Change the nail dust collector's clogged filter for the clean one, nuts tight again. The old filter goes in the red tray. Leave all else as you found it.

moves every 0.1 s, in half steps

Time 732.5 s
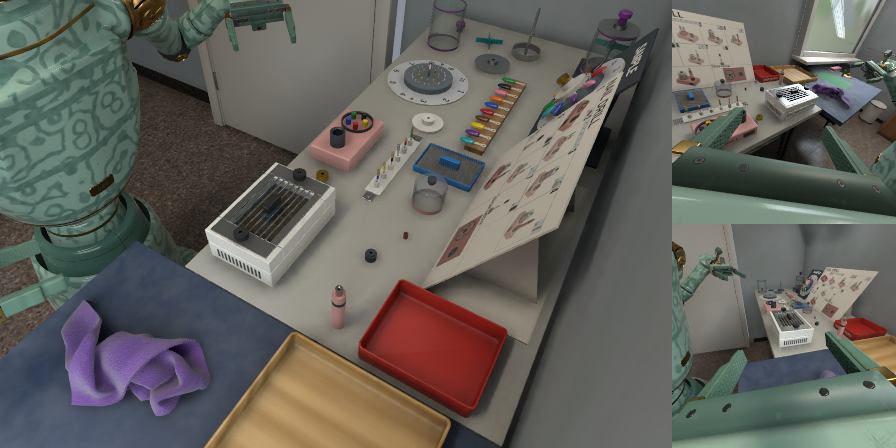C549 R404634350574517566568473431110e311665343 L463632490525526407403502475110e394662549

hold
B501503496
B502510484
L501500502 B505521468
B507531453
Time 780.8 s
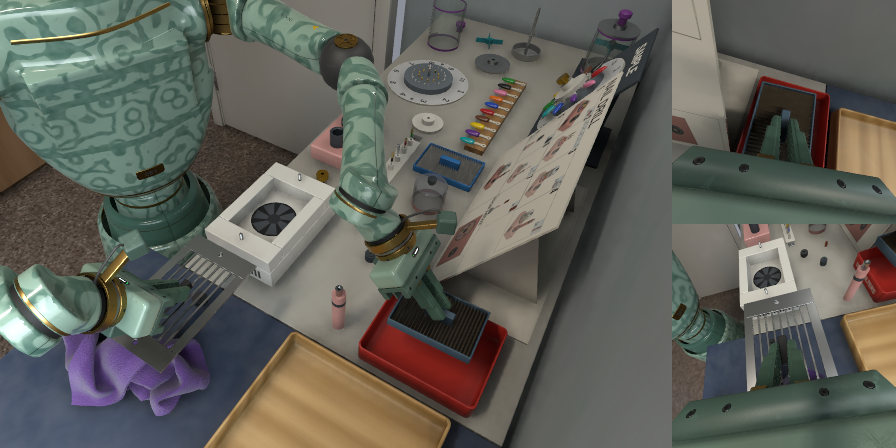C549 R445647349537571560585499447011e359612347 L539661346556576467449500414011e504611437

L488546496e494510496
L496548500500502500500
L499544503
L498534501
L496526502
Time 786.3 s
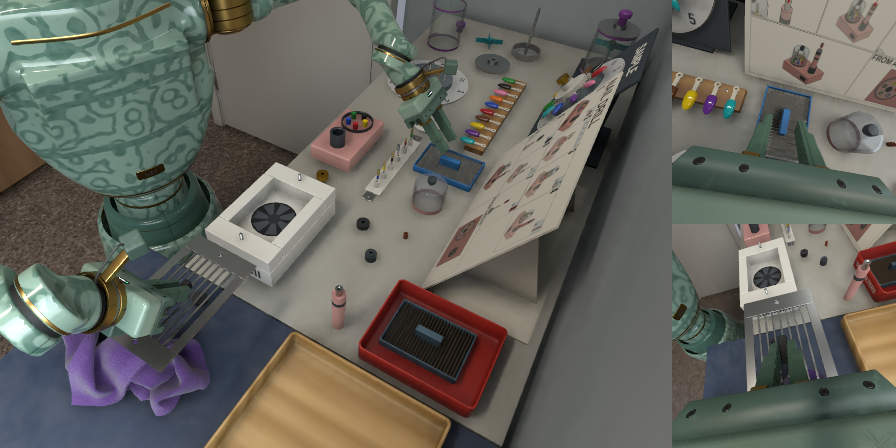C549 R445647349537571559585500447011e359612347 L559668453557575466448501415032e504613539

L516546482
L509536490499502498500
L503524497
hold
hold
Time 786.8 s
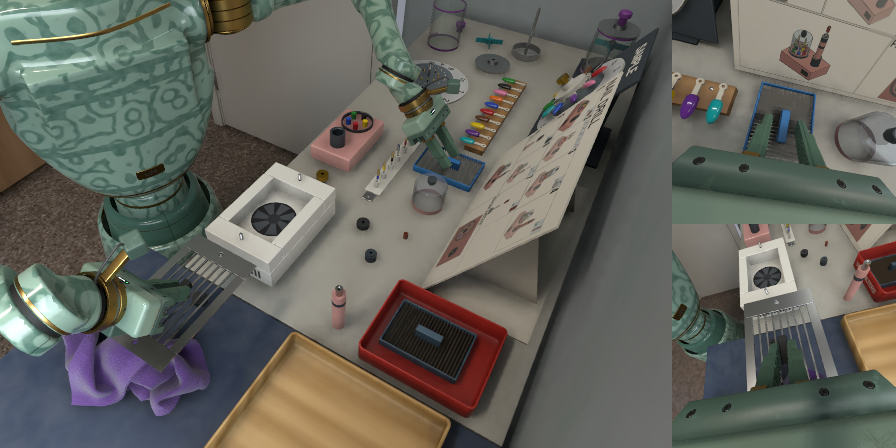C549 R445647349537571559585500447011e359612347 L561676450557574465447501416032e508612535

hold
L500498500500500500494
hold
L500498500500500500494
hold
L499498503500500500494
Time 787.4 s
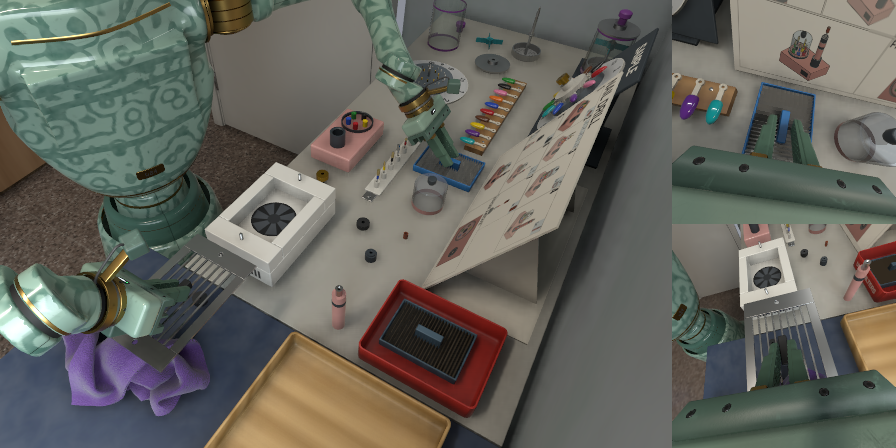C549 R445647349537571559585500447011e359612347 L562676450557574465447501416021e508612535

hold
L498500501500500500495
hold
L500500500500500500496
hold
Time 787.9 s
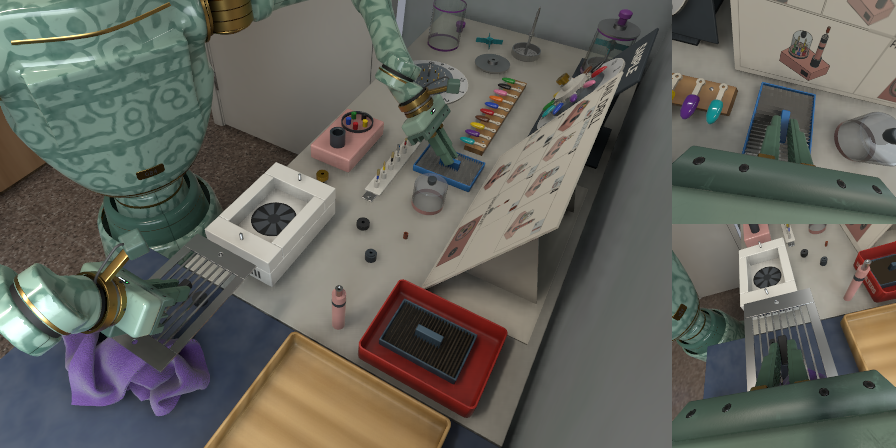C549 R445647349537571559585500447011e359612347 L562676450557574465447501415011e508612535

hold
hold
L498474501501504502500
L498448501503510503500
L496420500509522505500
L488402496515534509500e490498508
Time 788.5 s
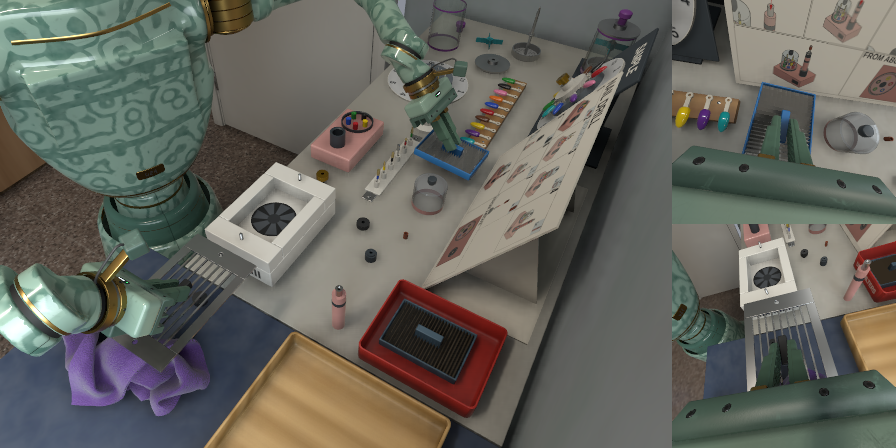C549 R445647349537571560585500447011e359612347 L561664450551578463438504422011e506612537

L465404484515546511500e498502501
L442418470514554512500
L418448459511552511500
L401476450508548510500
L394494445505546507500
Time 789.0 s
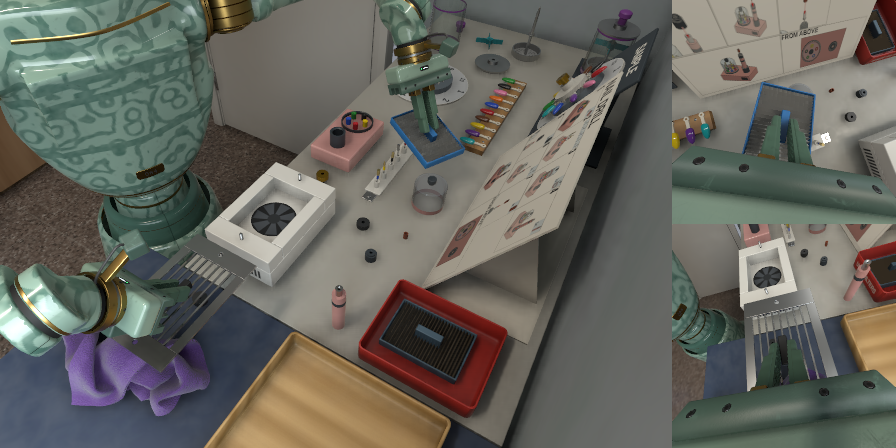C549 R445647349537571560585500447011e359612347 L542650440525586455410503457011e508610535

L392498445503546507500
L393500447500544506500
L392500445499544507500
L392498445496544506500
L394498445495544504500
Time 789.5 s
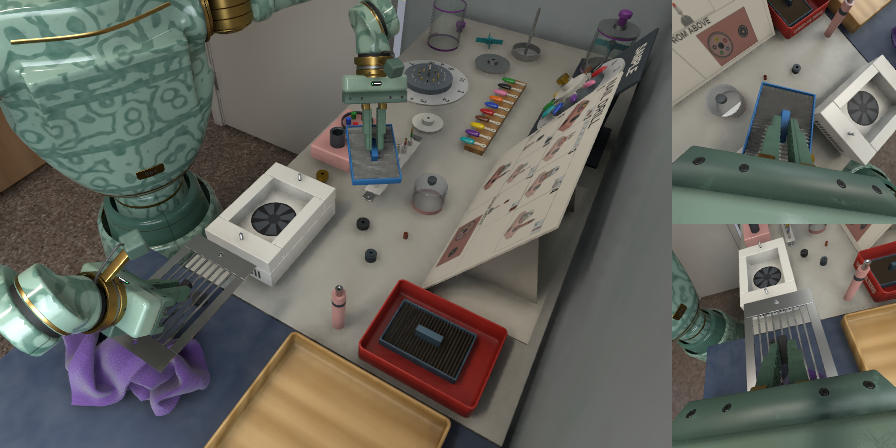C549 R445647349537571559585500447011e359612347 L515650426501586449400499495011e513608528

L392498445493544503500
L392498445489544505500
L392496445487544505500
L393496447484542504500e522486439
L396498448484540503500
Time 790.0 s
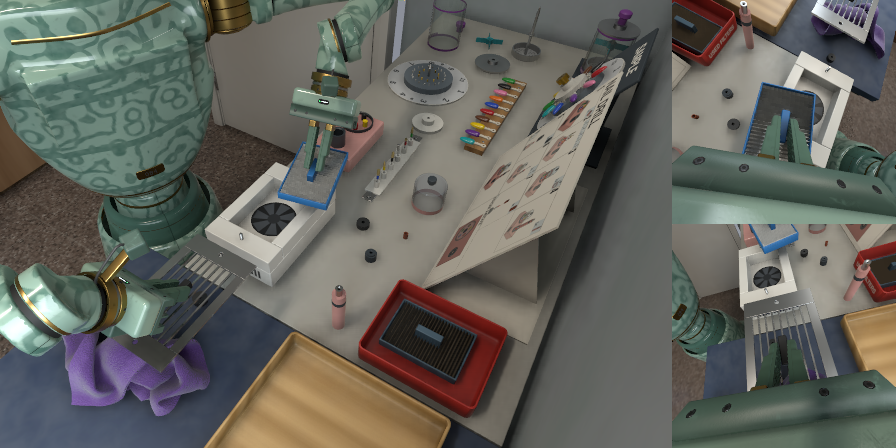C549 R445647349537571559585500447011e359612347 L487649411478581445406498534011e519605513

L401498450482538503500
L417508457484532503500
L439518469487522501500
L465526484492512501500
L484528494
